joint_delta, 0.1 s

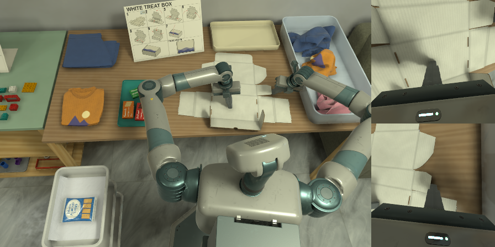R joints 93 42 -103 92 85 -55 52, 741 -209 785, 34 25 -91, 5 -97 -25, 0. L joints 82 25 -85 93 88 -78 67, 630 20 775, 1 -26 -97, -1 -97 26, 0. Torso joints 557. Base. Camera -260 169 1981, 53 5 -85, 11 -99 1

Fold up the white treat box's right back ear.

R456535553480598554431501 L494499497498497504499500 B500500500
